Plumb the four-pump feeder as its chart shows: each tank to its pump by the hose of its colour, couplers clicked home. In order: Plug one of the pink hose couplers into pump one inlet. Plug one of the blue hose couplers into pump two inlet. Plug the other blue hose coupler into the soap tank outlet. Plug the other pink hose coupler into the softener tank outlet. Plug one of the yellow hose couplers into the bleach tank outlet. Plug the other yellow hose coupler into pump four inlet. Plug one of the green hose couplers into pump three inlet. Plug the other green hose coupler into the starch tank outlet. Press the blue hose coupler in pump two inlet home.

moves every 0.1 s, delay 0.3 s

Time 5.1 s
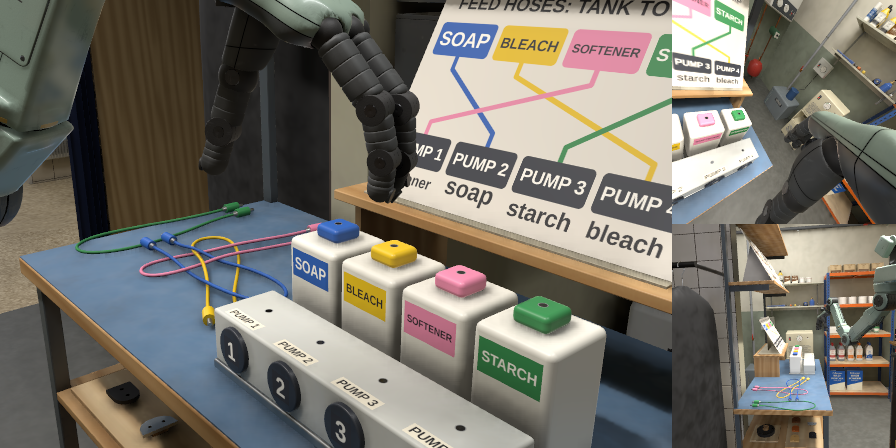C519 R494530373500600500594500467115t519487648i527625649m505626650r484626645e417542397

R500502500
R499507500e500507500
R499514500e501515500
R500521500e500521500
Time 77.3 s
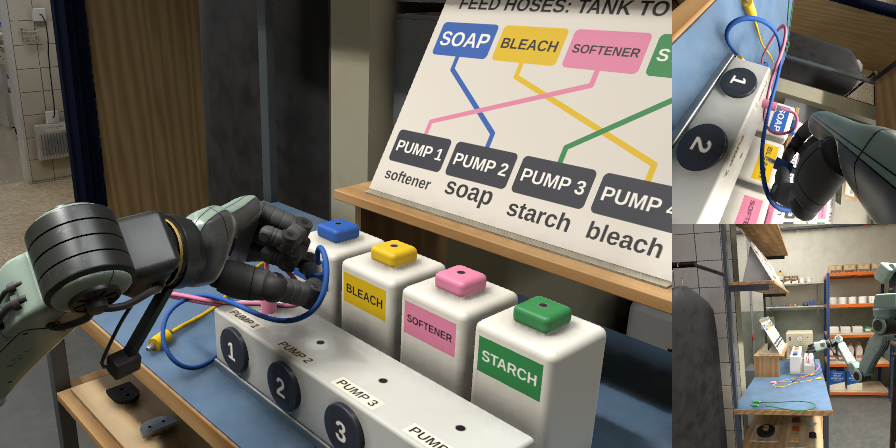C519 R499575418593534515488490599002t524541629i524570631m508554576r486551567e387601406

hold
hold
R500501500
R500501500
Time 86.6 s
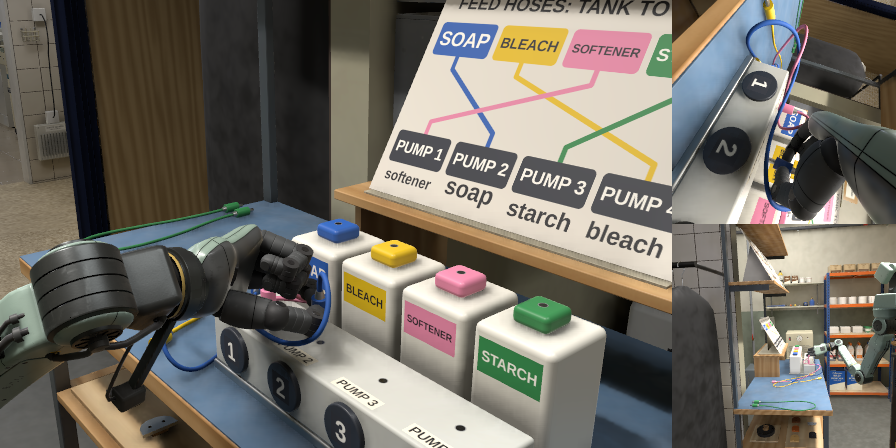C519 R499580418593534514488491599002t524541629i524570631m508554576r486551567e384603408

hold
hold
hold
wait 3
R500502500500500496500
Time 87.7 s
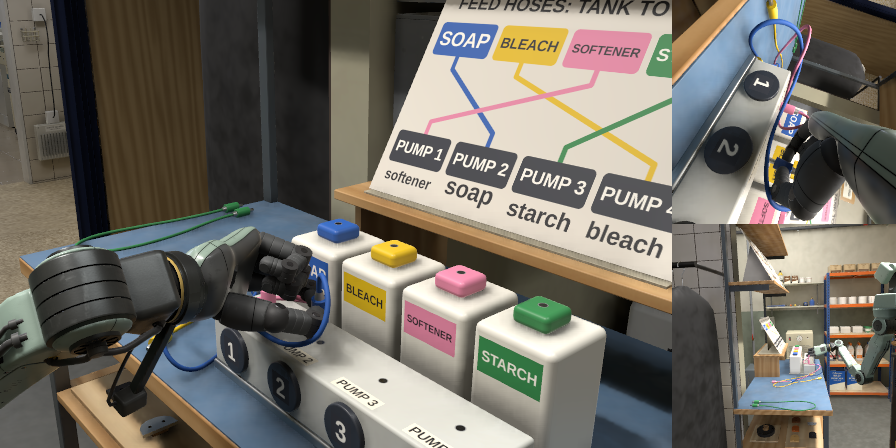C519 R499581418594530514488491599002t524541629i524570631m508554576r486551567e383604408

R500504499501500492500
R500505499501500495500
R500506500
R500507500
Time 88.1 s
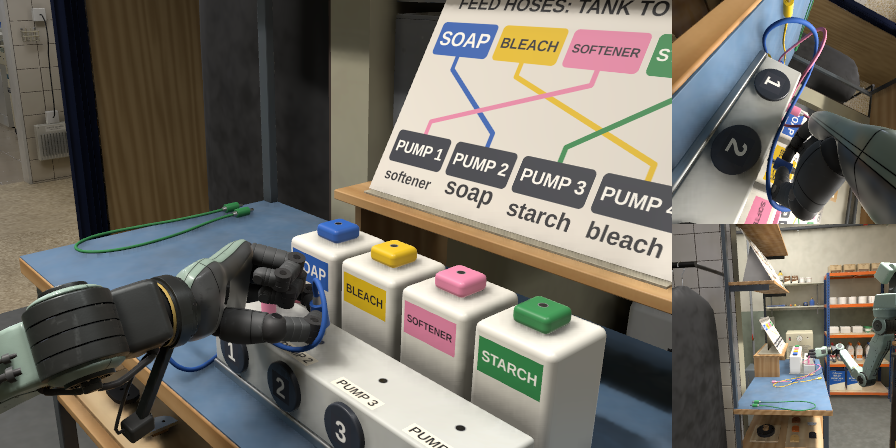C519 R499582418597518515486491599002t524541629i524570631m508554576r486551567e378606410

R500506500
R500505500
hold
hold
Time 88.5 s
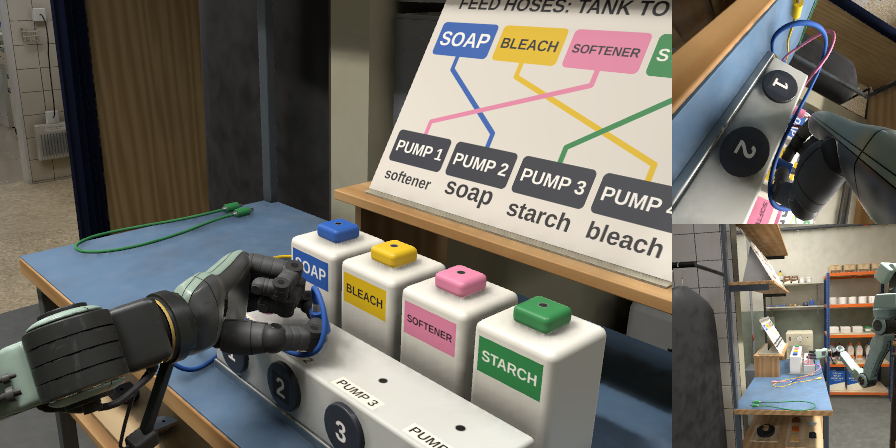C519 R499583417598515515486490599002t524541629i524570631m508554576r486551567e376606410

hold
R501500500
R501497500
R502497501
R502499502
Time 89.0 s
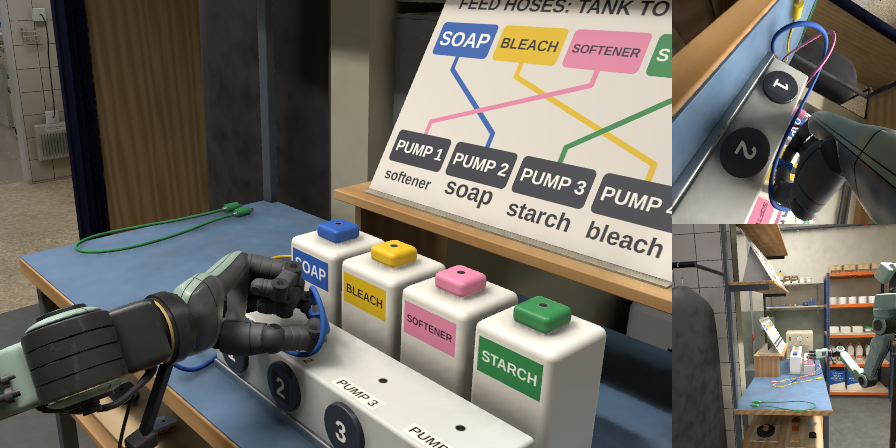C519 R499583417598515515486490599002t524541629i524570631m508554576r486551567e376606410

R502501502
R501503501
R500505500
R500505500
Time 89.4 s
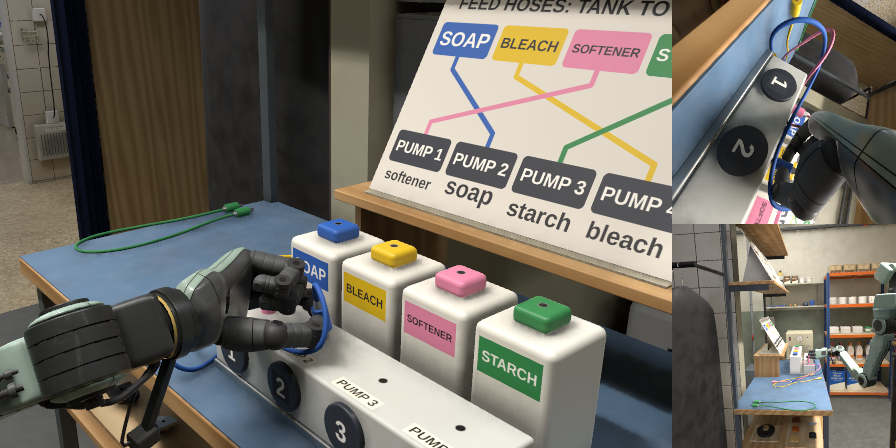C519 R499583418598516515486490599002t524541629i524570631m508554576r486551567e377606410

hold
hold
R501501500
R500497499
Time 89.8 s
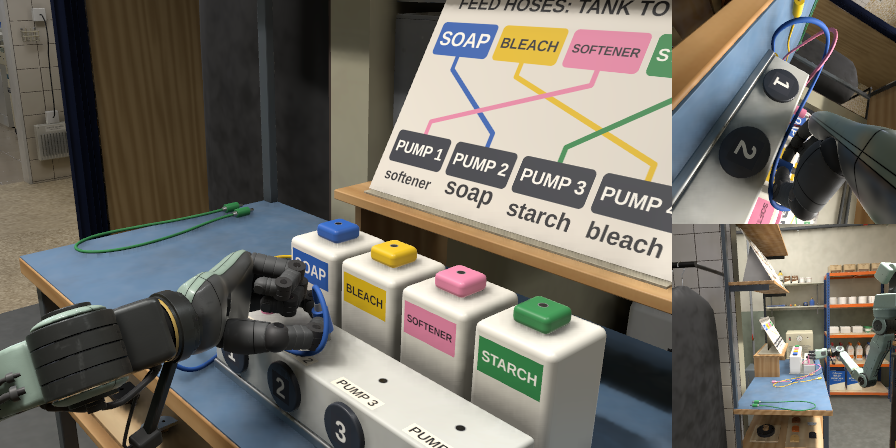C519 R499583418598515515486490599002t524541629i524570631m508554576r486551567e377606410

R497497497
R495498496
R496501497
R499504499
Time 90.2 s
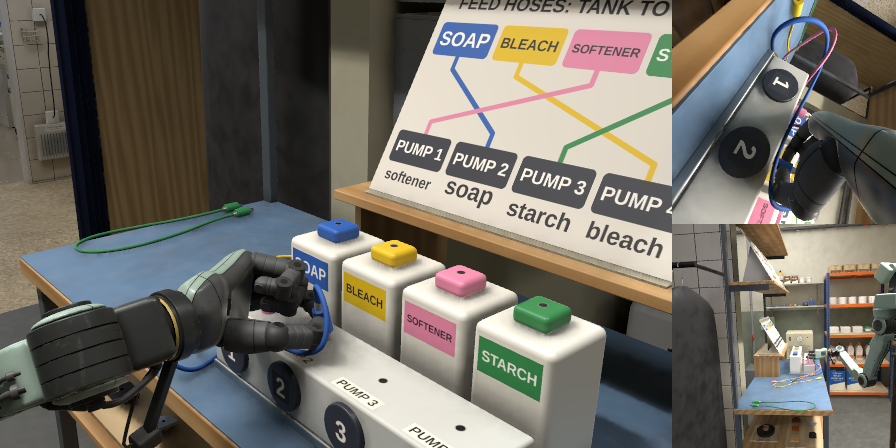C519 R499583418598516515486490599002t524541629i524570631m508554576r486551567e377606410

R500505500
R500505501
hold
hold
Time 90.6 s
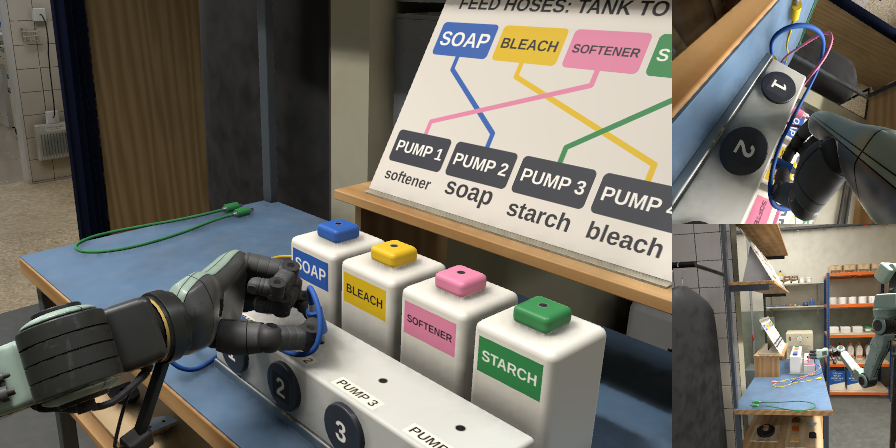C519 R498583417598516515486490599002t524541629i524570631m508554576r486551567e376606410

hold
hold
R502502501498500503500
R503502502496500507500
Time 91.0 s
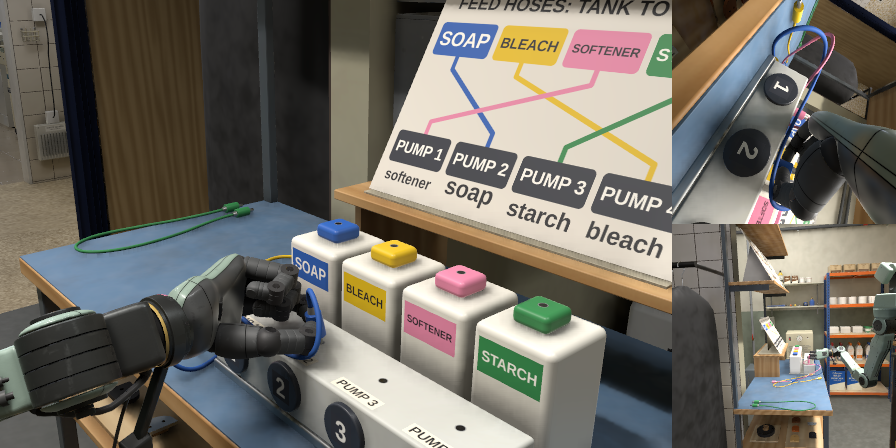C519 R498584417598515515486490599002t523541629i524570631m508554576r486551567e375607410

R503501502496500508500
R503501502496500508500
R503501502496500508500
R502502502497500508500
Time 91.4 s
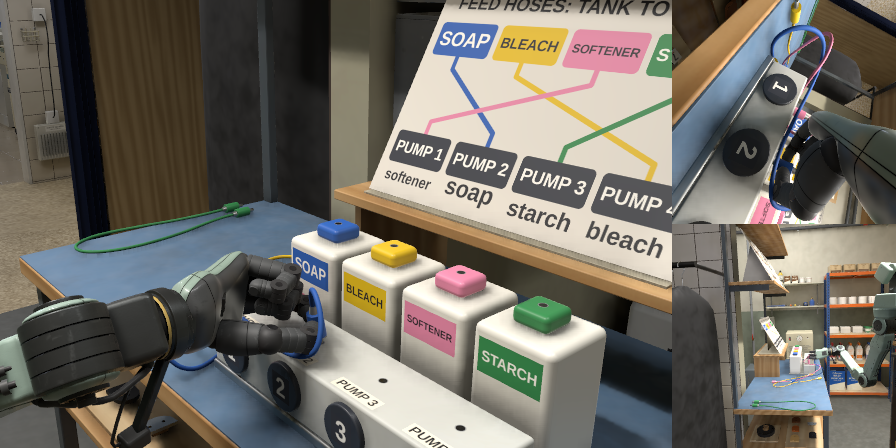C519 R498584417597521514487493599002t523541629i524570631m508554576r486551567e377606410

R502505501499500505500
R501508501502500502500
R501510500504500501500
R501511500505500501500
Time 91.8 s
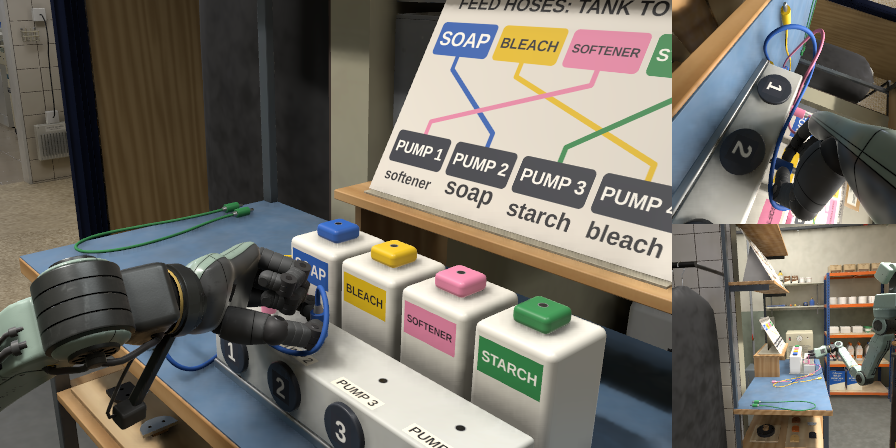C519 R499585417594533512488497599002t523541629i524570631m508554576r486551567e382604409

R501512500505500501500
R501513500504500502500
R502514500504500502500
R502514500504500502500
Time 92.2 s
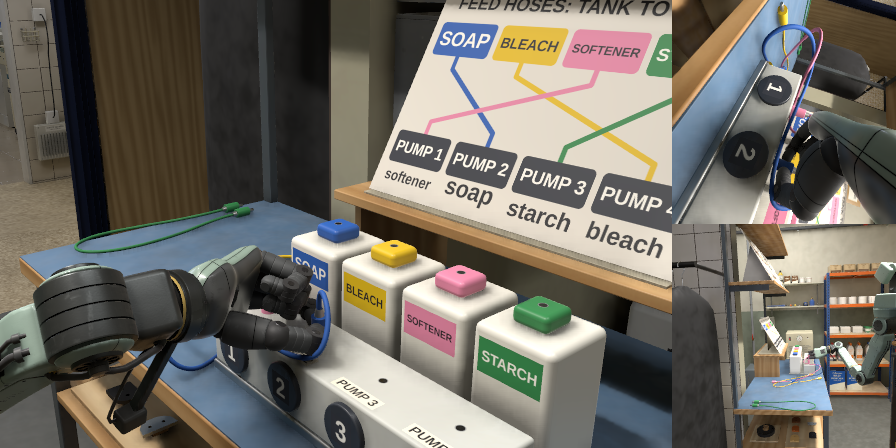C519 R499586417593533514488492599002t522541629i524570631m508554576r486551567e381604409

R502515500
R502513500502500501500
R502512500502500501500
hold
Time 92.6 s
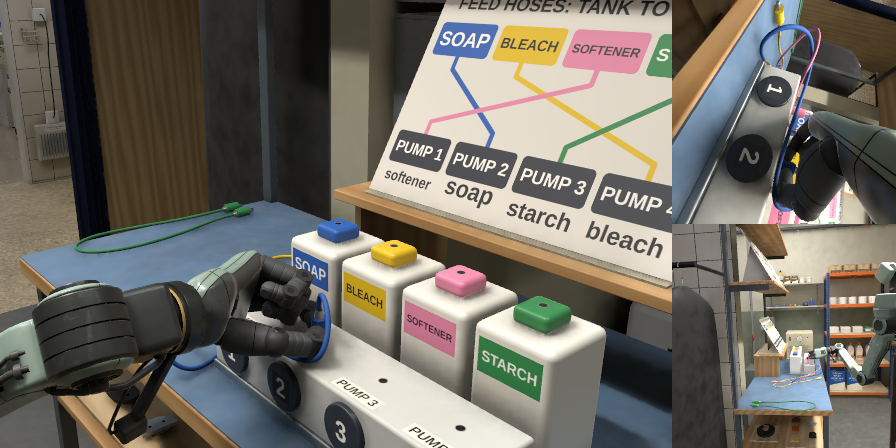C519 R499587417593534516488486598001t519542628i524571632m508554576r486551567e381604409

hold
R501508500
R501505500500500500500
R500503500
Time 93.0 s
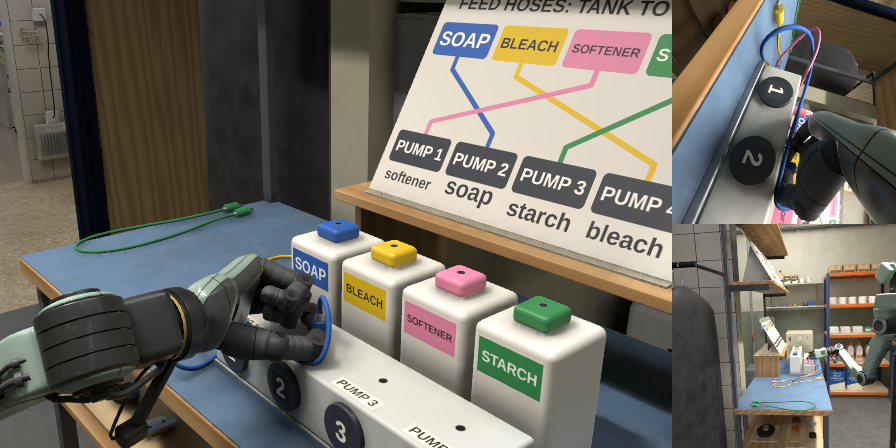C519 R499588417593534516488485598001t518542628i524571632m508554576r486551567e380604409

R500501500500500500500t506521488
Rt505515492i503484489m500500503r500499503
R500501500500500499500t504502499i501497496m500500507r500498506
Rt503493500i499507498m500497510r500496509
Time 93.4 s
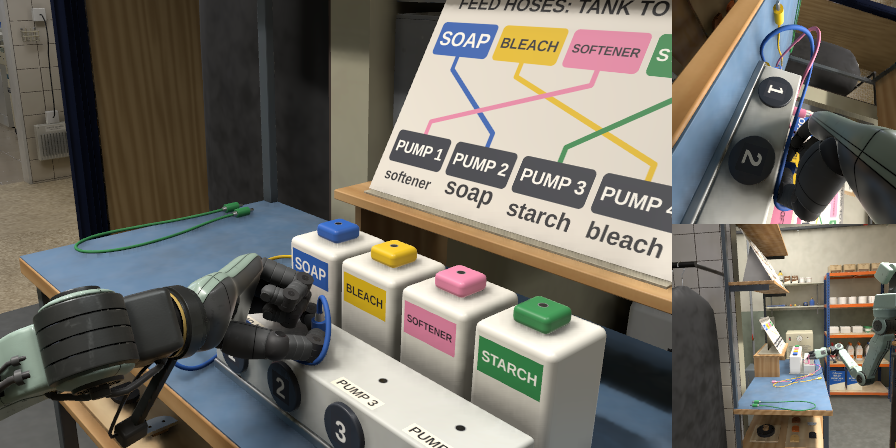C519 R499588417593534516488485598001t519542628i524571632m508554576r486551567e380605409

Rt503491501i499509499m500498509r500497508
Rt503490501i499509500m500500507r500500507
Rt503492502i500504501r500501504
Rt503493501i500500501
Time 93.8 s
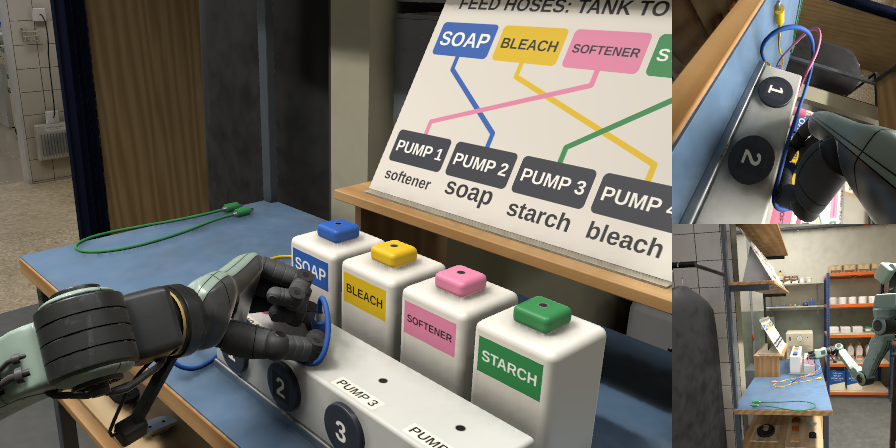C519 R499588417593534516488486598003t520541628i524572630m508553583r486549573e380605409

R500502498i500499500
R495502497t503495501
R488501495
R479498494t504497501
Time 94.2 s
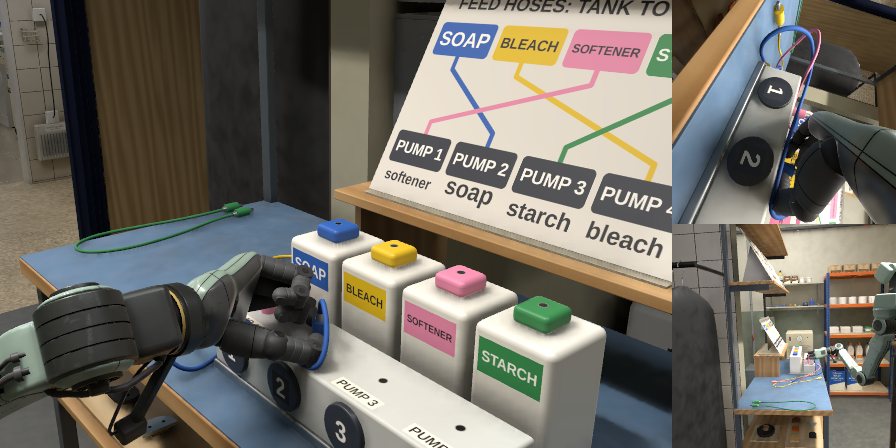C519 R499587417593534516488486598014t521533628i523580631m508553590r486548580e380605409

R471493493
R466492493
R464493493t501498500
R469494495502500502500
